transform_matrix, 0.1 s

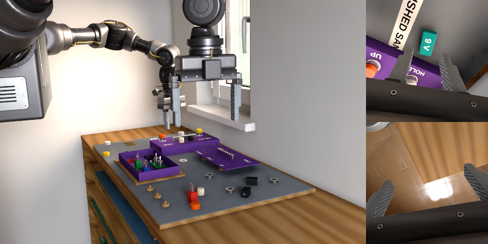R 450 -375 273, -1 0 -100, 100 0 -1, 110. L 575 419 84, 0 0 -100, 93 38 0, 42. Base. Camera 209 -1072 420, 26 94 -21, 96 -27 -4
right matrix: 0.003 1.000 -0.008 0.450 1.000 -0.003 -0.001 -0.375 -0.001 -0.008 -1.000 0.273; gripper: 0.110
left matrix: -0.380 0.925 -0.001 0.575 0.925 0.380 0.003 0.419 0.003 0.000 -1.000 0.084; gripper: 0.042
base: 0.000 0.000 0.000

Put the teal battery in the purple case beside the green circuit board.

left matrix: -0.388 0.922 -0.001 0.575 0.922 0.388 0.002 0.419 0.003 0.000 -1.000 0.078
